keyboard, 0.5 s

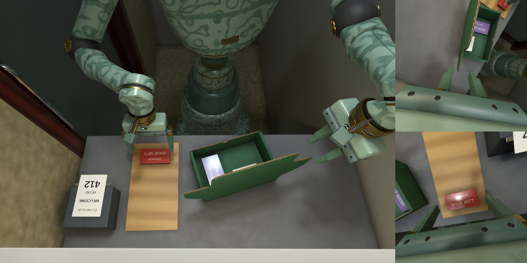R -154 671 273, 0 95 -31, -100 -1 -3, 107. L 255 506 198, -27 96 -3, -27 -5 96, 35. Base. Camera 1597, -2 90 44, 100 2 0

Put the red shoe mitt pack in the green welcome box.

R> f21 i1
